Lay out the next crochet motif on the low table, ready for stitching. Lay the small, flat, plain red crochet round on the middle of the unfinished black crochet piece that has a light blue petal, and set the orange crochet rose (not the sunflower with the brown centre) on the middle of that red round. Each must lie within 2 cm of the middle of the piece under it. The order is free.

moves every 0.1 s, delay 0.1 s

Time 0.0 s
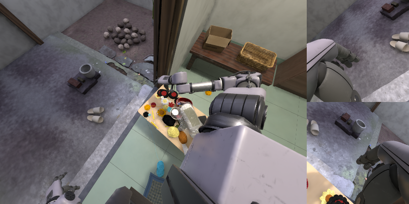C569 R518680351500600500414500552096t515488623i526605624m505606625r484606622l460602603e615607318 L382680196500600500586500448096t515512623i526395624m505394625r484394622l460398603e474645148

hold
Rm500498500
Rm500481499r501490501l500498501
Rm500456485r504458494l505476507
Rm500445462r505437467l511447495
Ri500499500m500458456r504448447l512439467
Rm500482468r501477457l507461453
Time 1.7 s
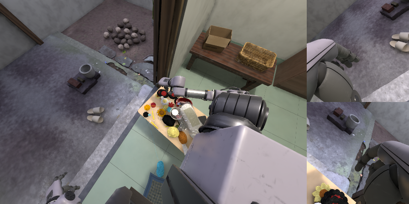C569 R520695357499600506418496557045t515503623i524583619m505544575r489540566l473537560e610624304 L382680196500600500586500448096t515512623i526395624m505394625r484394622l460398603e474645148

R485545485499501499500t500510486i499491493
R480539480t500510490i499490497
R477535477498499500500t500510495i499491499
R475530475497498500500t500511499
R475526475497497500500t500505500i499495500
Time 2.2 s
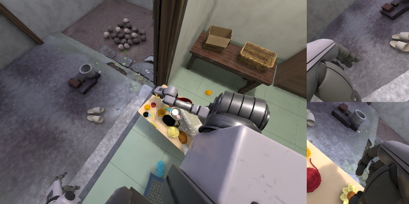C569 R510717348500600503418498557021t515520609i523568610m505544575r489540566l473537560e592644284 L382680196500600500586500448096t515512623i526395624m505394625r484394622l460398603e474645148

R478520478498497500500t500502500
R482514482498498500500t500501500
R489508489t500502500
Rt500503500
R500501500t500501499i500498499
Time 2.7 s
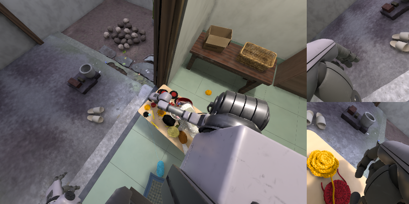C569 R501725338500600500416500555013t515526609i522564610m505544575r489540566l473537560e579650275 L382680196500600500586500448096t515512623i526395624m505394625r484394622l460398603e474645148

Rt501505498i500495498m500500497r500500498l500501498
Rt500501500i500501500m500499500r500500499l500501500
R499504497i500502501r500500501
R497511494t499499501m500500501r500500501l500500501
R496516493
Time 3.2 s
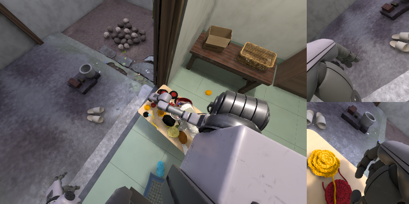C569 R501726338500600500416500555010t516528608i522564609m505543574r489540566l473538559e578650275 L382680196500600500586500448096t515512623i526395624m505394625r484394622l460398603e474645148

R495518495
R496515500
R497511502
R499507503
R499506503
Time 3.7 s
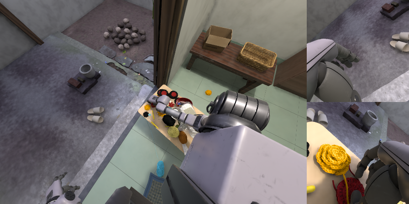C569 R499734337500600500416500555011t515528609i522564610m505544574r489540566l473538560e573651274 L382680196500600500586500448096t515512623i526395624m505394625r484394622l460398603e474645148

R499507503
R499507503
Rt500501500
R501503500t500501501
Ri500502501
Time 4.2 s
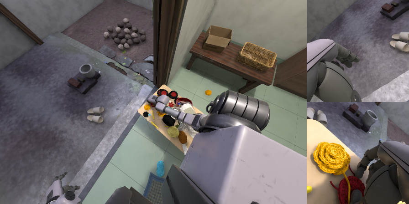C569 R498735338500600500416500555010t516528607i522563609m505544574r489540566l473538560e571651275 L382680196500600500586500448096t515512623i526395624m505394625r484394622l460398603e474645148

R500504500
Rt500500502i500502501
hold
Ri500503502
hold
Rt499501502
hold
Rt499500502
Rt500500501i500497501
Ri500496500
Ri500495500
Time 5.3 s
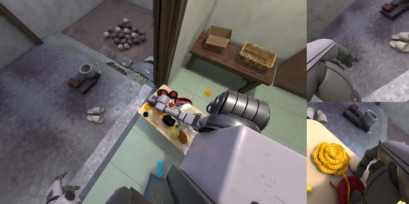C569 R498735338500600500416500555011t516528608i522564609m505544574r489540566l473538560e571651275 L382680196500600500586500448096t515512623i526395624m505394625r484394622l460398603e474645148

Ri500495500
Rt500501500i500496500
Ri500496500
R501504499i500496501
Ri499496501
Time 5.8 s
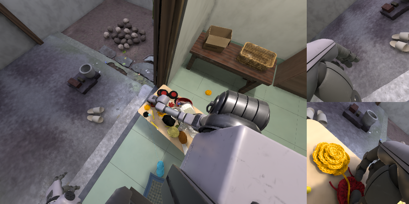C569 R498735338500600500416500555007t516528607i522557609m505544574r489540566l473538560e571651275 L382680196500600500586500448096t515512623i526395624m505394625r484394622l460398603e474645148

Ri499496500
R502505499i499495500
hold
Ri499496500
R502505498t499502501i500499500
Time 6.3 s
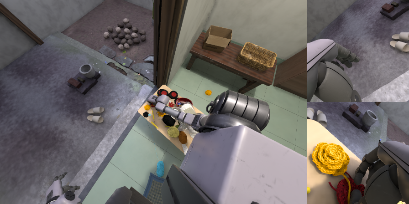C569 R498735338500600500416500555004t516528607i521550609m505544574r489540566l473538560e571651275 L382680196500600500586500448096t515512623i526395624m505394625r484394622l460398603e474645148

Rt500504500i500498499m500500498r500500498l500500498
Rt500505500m500500497r500500497
Ri500497499m500500497r500500497l500500497
R501505499m500500497r500500497
Rt500503500m500500497r500500497l500500498
Rt500504500i500497499m500500497r500500497l500500498
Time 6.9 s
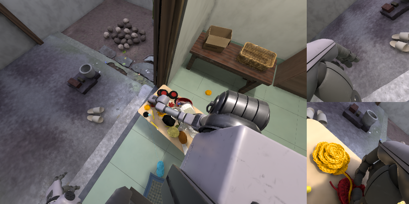C569 R498735338500600500416500555000t516531607i521549608m505544570r489540562l473538556e571651275 L382680196500600500586500448096t515512623i526395624m505394625r484394622l460398603e474645148

Rm500500497r500501498l500500498
Rr500501498l500501498
R500500500t500504501
R500499499
R501499499i500497499
R501494499t500505499
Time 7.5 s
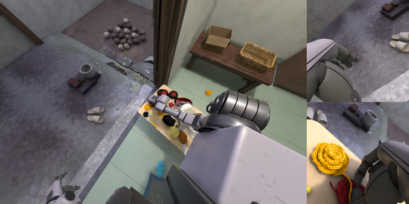C569 R498735338500600500416500555000t516532608i521547608m505544567r488541559l473539554e572651275 L382680196500600500586500448096t515512623i526395624m505394625r484394622l460398603e474645148

R501486499i500497499
R500478499
R499472499t501504499i500496498
R498471498
R498474497
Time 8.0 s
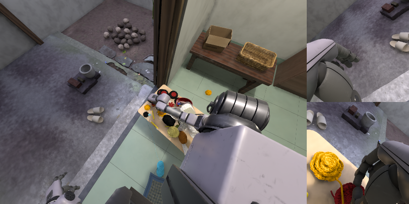C569 R498726337500600500416500555000t515534608i521547608m505544567r488541559l473539554e576651274 L382680196500600500586500448096t515512623i526395624m505394625r484394622l460398603e474645148

R498483498t501505499
hold
R500499500
Rt501505498
hold
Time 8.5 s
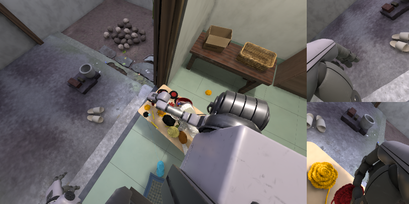C569 R498718336500600500416500555000t515534609i521546608m505544567r488541559l473539554e578650273 L382680196500600500586500448096t515512623i526395624m505394625r484394622l460398603e474645148

hold
hold
hold
hold
hold
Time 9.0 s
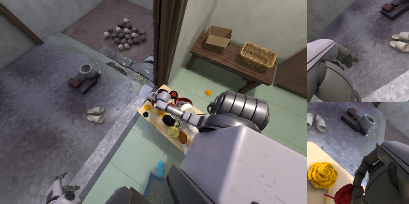C569 R498718336500600500416500555000t515534609i521546608m505544567r488541559l473539554e578650273 L382680196500600500586500448096t515512623i526395624m505394625r484394622l460398603e474645148

hold
hold
hold
R499500498500499500500
R496498490500495500500
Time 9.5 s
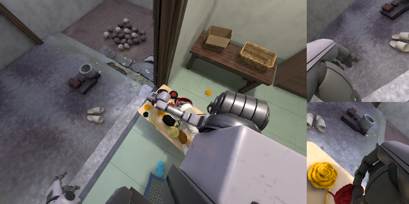C569 R498718336500600500416500555000t515534609i521546608m505544567r488541559l473539554e578650273 L382680196500600500586500448096t515512623i526395624m505394625r484394622l460398603e474645148

R491496481500491501500
R486495471500489501500
R484496465500488500500
R482498463500488500500
R483502464499488500500
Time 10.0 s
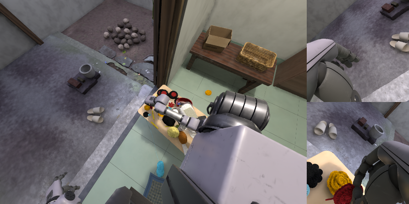C569 R493717326500600500409500541000t515534609i521546608m505544567r488541559l473539554e576651266 L382680196500600500586500448096t515512623i526395624m505394625r484394622l460398603e474645148

R486506470499488500500
R489510477500489500500
R493512485500493500500
R496513492
R495513498
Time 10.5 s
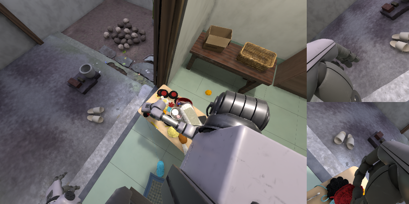C569 R486720311500600500403500524000t515534609i521546608m505544567r488541559l473539554e569651257 L382680196500600500586500448096t515512623i526395624m505394625r484394622l460398603e474645148

R492511501
R490509502
R490508502
R491509501
R493509501
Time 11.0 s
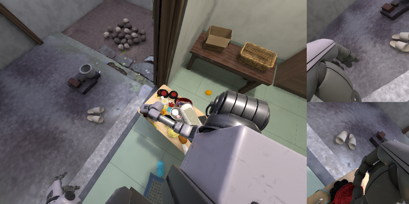C569 R482726311500600500403500523000t515534609i521546608m505544567r488541559l473539554e564652258 L382680196500600500586500448096t515512623i526395624m505394625r484394622l460398603e474645148

R495509501
R496508501
hold
R499502500
hold
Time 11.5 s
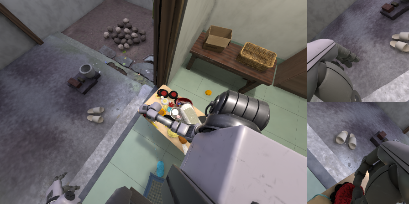C569 R479730312500600500403500523000t515534609i521546608m505544567r488541559l473539554e561652259 L382680196500600500586500448096t515512623i526395624m505394625r484394622l460398603e474645148

hold
hold
R499499501i500497498
R498497501t501498501i501506502m500500501r500500502l500500501
R497495501t501486505i502522507m500500505r500499505l500499504
R497494501t501478506i503532508m500500506r500499506l500499506
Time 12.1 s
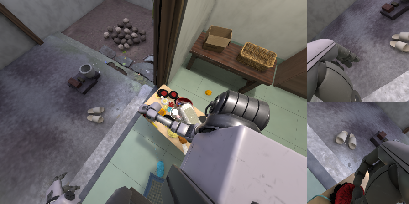C569 R479730312500600500403500523000t515534609i521548609m505544567r488541559l473539554e560652260 L382680196500600500586500448096t515512623i526395624m505394625r484394622l460398603e474645148

R499491501i502529505m500500506r500499505l500499504
R502487503t500487502l500499502
R506486509
R510486517
R515490524
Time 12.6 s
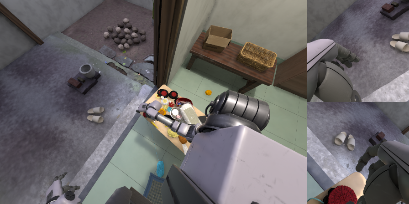C569 R479724314500600500403500524037t516511615i524582616m505544574r489540566l473537559e562652260 L382680196500600500586500448096t515512623i526395624m505394625r484394622l460398603e474645148

R517494527
R516498525
R513500521
R510501515
R507501511
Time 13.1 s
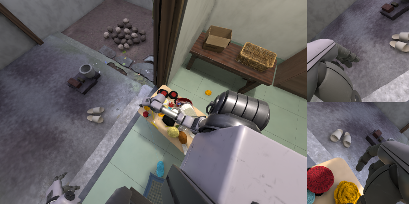C569 R487721326500600500403500523038t516510615i524583616m505544574r489540566l473537559e570652271 L382680196500600500586500448096t515512623i526395624m505394625r484394622l460398603e474645148

R504501506
hold
hold
hold
R497508498
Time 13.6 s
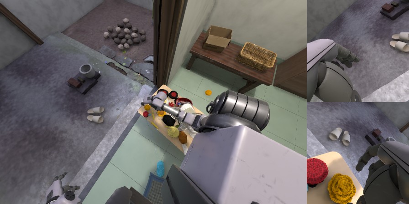C569 R489722329500600500403500523038t516510615i524583616m505544574r489540566l473537559e572651274 L382680196500600500586500448096t515512623i526395624m505394625r484394622l460398603e474645148

R495517497
R495521497
R496521498
R498517499
R500512500
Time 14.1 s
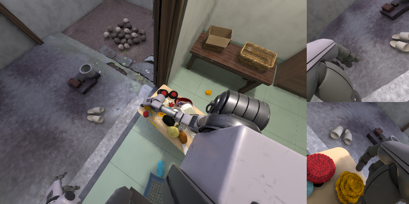C569 R487731328500600500403500523038t516510615i524583616m505544574r489540566l473537559e567652274 L382680196500600500586500448096t515512623i526395624m505394625r484394622l460398603e474645148

R501506500
hold
hold
R500501500t500502497i500498497
R499502500t500506493i500495493
R499502500t500509494i500492494
